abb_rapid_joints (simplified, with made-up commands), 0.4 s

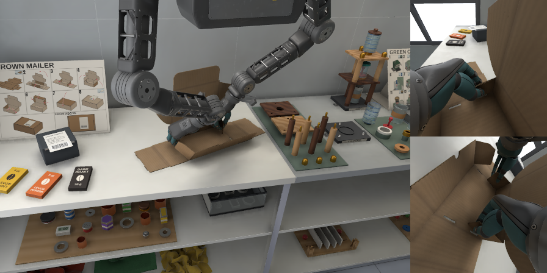R joints 27 40 -104 103 3 -34 3, 194 -76 33, 27 -17 -95, -8 98 -19, 0, tips 14 36 124, 18 49 123, 4 48 122, -12 46 120. L joints -21 16 -61 90 134 95 0, 162 135 45, 52 1 -85, 12 -99 6, 0, tips 16 -38 124, 22 -52 125, 4 -51 125, -13 -50 122. Torso joints 609. Base. Camera -872 456 762, 77 -33 -55, -37 -93 5
T_ROB_R: MoveAbsJ [27.3,40.1,-104.0,102.9,2.9,-33.9,2.5], v10, fine, tool0;
T_ROB_R: g_MoveTo 0.0;
T_ROB_R: Set_thumb [13.7,36.4,124.1];
T_ROB_R: Set_index [18.0,49.1,122.9];
T_ROB_R: Set_middle [4.3,47.5,122.4];
T_ROB_R: Set_ring [-11.9,45.7,119.8];
T_ROB_L: MoveAbsJ [-20.6,16.3,-60.9,90.0,134.5,95.4,0.5], v10, fine, tool0;
T_ROB_L: g_MoveTo 0.0;
T_ROB_L: Set_thumb [16.0,-38.3,123.9];
T_ROB_L: Set_index [22.4,-51.7,124.7];
T_ROB_L: Set_middle [4.4,-51.5,124.8];
T_ROB_L: Set_ring [-12.5,-49.9,121.9];
Set_torso [609.1];
Set_base [0.0,0.0,0.0];

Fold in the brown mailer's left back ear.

T_ROB_R: MoveAbsJ [27.1,39.8,-104.1,101.6,2.8,-33.2,2.5], v20, fine, tool0;
T_ROB_R: Set_thumb [18.9,66.9,110.4];
T_ROB_R: Set_index [19.3,38.7,118.2];
T_ROB_R: Set_middle [4.6,43.7,120.5];
T_ROB_R: Set_ring [-11.8,45.2,119.6];
T_ROB_L: MoveAbsJ [-20.8,16.4,-60.9,90.4,134.7,95.5,0.2], v10, fine, tool0;
T_ROB_L: g_MoveTo 26.3;
T_ROB_L: Set_thumb [15.9,-19.5,124.1];
T_ROB_L: Set_index [23.6,-68.6,125.0];
T_ROB_L: Set_middle [4.1,-69.1,125.0];
T_ROB_L: Set_ring [-12.6,-74.5,122.1];
Set_base [0.0,-0.2,0.0];
